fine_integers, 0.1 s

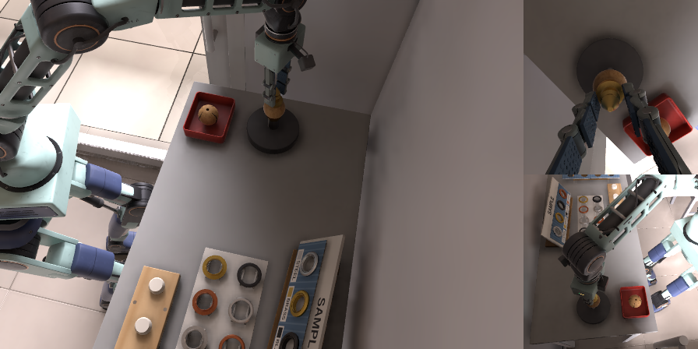R 598 125 172, 0 -1 -100, -64 -77 1, 34. Camera 512 -493 952, 5 46 -89, 100 -6 2
59801,12539,17199,29457,-10734,-12,3353

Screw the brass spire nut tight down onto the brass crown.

59798,12598,17190,30978,-4698,-132,3355
